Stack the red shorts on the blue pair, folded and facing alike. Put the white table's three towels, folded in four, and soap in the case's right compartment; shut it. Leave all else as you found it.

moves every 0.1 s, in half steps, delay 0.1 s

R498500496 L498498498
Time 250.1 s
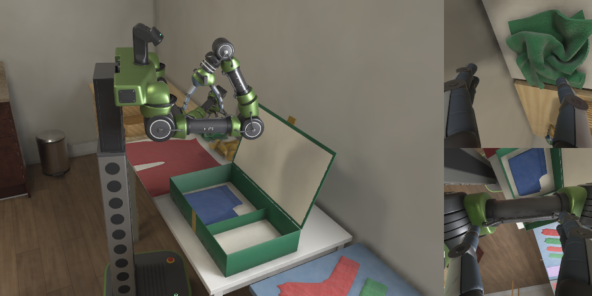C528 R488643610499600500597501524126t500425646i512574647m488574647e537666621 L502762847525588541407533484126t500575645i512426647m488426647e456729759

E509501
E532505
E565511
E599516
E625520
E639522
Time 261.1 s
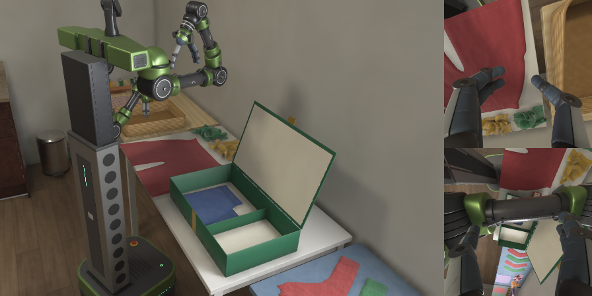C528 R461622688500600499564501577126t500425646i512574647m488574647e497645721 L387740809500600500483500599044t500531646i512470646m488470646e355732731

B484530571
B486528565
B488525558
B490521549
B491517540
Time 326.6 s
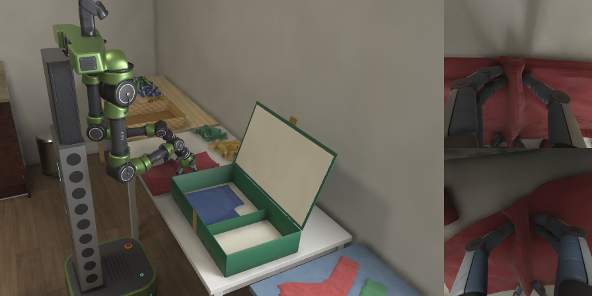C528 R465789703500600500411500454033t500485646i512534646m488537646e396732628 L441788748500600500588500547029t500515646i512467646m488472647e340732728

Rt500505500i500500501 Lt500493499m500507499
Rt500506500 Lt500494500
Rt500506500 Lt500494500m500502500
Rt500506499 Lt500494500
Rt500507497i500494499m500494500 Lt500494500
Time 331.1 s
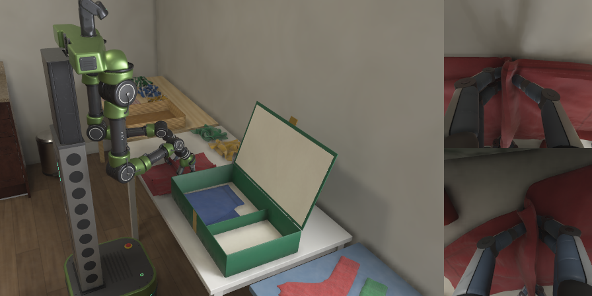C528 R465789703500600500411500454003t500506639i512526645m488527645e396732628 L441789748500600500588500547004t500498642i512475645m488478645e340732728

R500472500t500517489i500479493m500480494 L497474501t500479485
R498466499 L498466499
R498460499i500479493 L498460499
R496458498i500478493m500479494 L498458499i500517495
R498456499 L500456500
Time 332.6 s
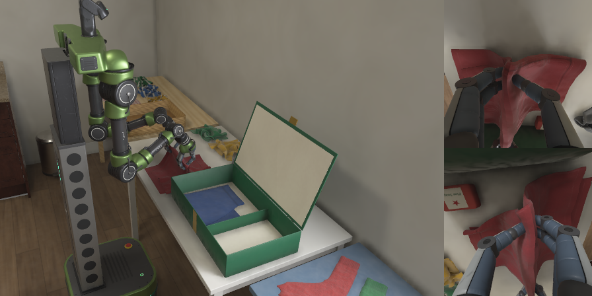C528 R465767703500600500412500453003t500506640i512525646m488527646e397733629 L441768748500600500588500547004t500498642i512476645m488479645e343733728

hold
hold
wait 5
R498480499501500498500 L498480499501500498500
R498464499502502496500 L498464499502498496500
R498448499503502495500 L500448500503498495500
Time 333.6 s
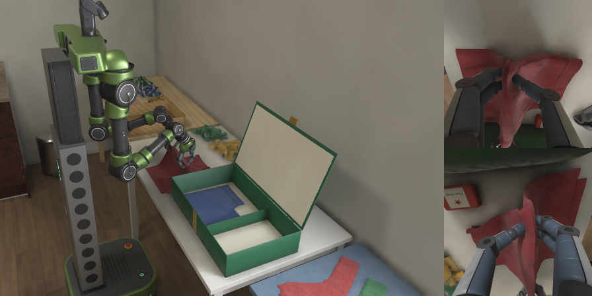C528 R465766703500600500411500453003t500506640i512525646m488527646e398733630 L441766748500600500588500547004t500498642i512476645m488479645e343733728

R498442499503502495500 L498442499503498495500
R497438501503502495500 L498438499503498495500
R497434501503502495500 L498434499503498495500
R498432499505502494500 L500430500504498493500
R498426499505502494500 L500426500504498493500
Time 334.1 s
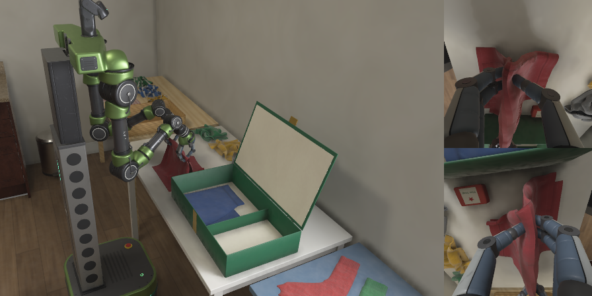C528 R465754703504600502411504455003t500506640i512525646m488527646e399733631 L441755748504600502588496548004t500498642i512476645m488479645e345733728

R498424499504504493500 L500422500504496493500t500478485
R500420500504504493500 L500420500504496493500
R502416501504504491500 L500418500504496491500m500523492
R502414501504504491500 L502416501504496491500
R504414502507504490500 L504414502505496489500
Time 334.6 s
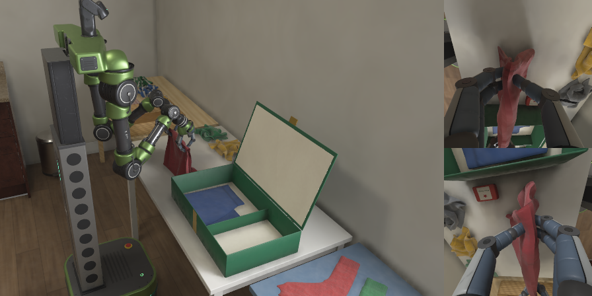C528 R466739703509599505410511457003t500506640i512525646m488527646e402732635 L442739749509599505586490550004t500498642i512476645m488479645e350732729

R505414503508506488500i500478492 L507414504506494487500i500517495
R513416506510506485500 L513416506507494486500
R518418509510508485500 L520418510506492483500
R527420513510508485500 L526420515506492483500
R532424516510508485500 L531424518506492483500
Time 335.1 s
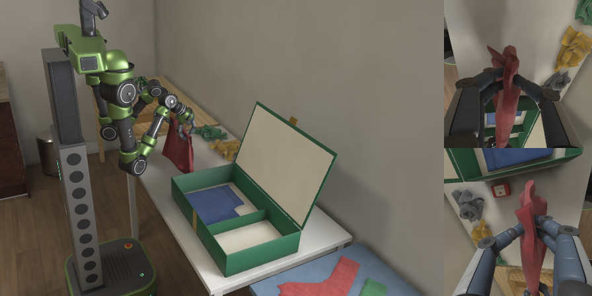C528 R468721705519598510410521461003t500506640i512525646m488527646e407732643 L444722750518598509583480552004t500498642i512476645m488479646e359732730

R535430519510506485500 L535428519508492484500
R537434520509506486500 L539434521508494484500
R537438520509506486500 L539438521507494486500i500517495
R538442518508506488500 L537444520504494487500
R538448518508506488500 L537448520504494487500t500477484
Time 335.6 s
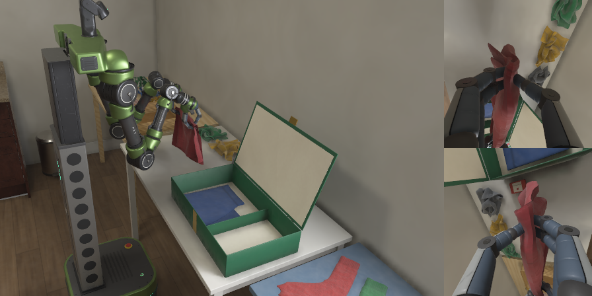C528 R476707709529595515411532467003t500506640i512525646m488527646e414729653 L452707754529595515577468555004t500499643i512477645m488479646e371729731

R538452518507506490500 L536452518504496487500
R535454519507504490500 L536454518506496487500
R531458518507504490500m500478493 L532460516505496489500
R521470512 L522472511
R509484504
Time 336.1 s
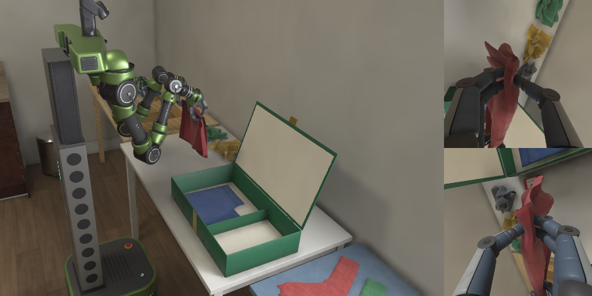C528 R484697713536591519413540472003t500506640i512525646m488527646e421725660 L461697758536591519572460557004t500499643i512477645m488479646e381726732

Rt500519487i500478492
hold
hold
hold
L498498499
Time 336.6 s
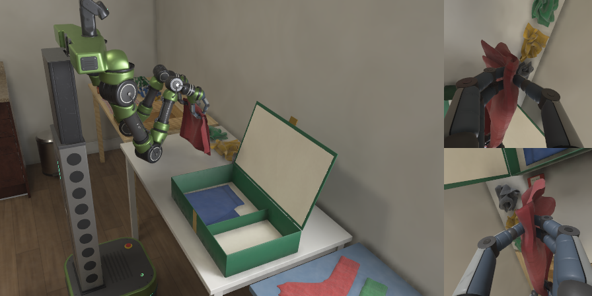C528 R486695714538591520413542474003t500505641i512525646m488527646e421725662 L462696759537591520571459557004t500499643i512477645m488479646e383725733

hold
hold
hold
hold
hold
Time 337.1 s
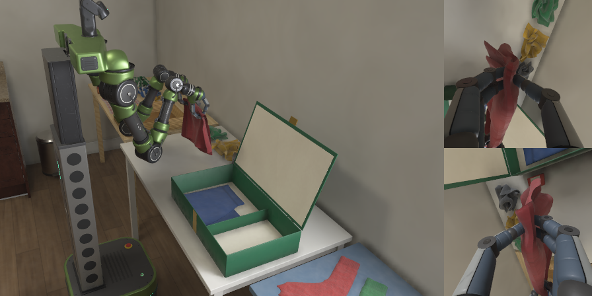C528 R486696714538591520413542473003t500505641i512525646m488527646e421725662 L462696759537591520571459557004t500499643i512477645m488479646e383725733

hold
hold
hold
hold
hold
